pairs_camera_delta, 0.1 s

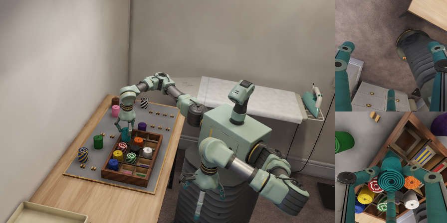R -233 110 1772, -10 84 54, 99 13 0, 49, tips 0 -32 147, 28 16 147, -28 16 146. L 126 326 1160, -10 84 54, -67 -45 58, 142, tips 0 82 147, 71 -41 147, -71 -41 147. Base. Camera 2014, 10 -83 -54

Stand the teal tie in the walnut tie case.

R: position x=-2 y=+18 z=+12 rotation rx=-0.2 ry=-0.1 rz=+0.0 grip=-15 thumb thumb_x=+0 thumb_y=+10 thumb_z=-3 index index_x=-13 index_y=-8 index_z=-4 middle middle_x=+12 middle_y=-7 middle_z=-4 | L: position x=+0 y=+0 z=+0 | base forward=+0 left=+0 turn_left=+0.0
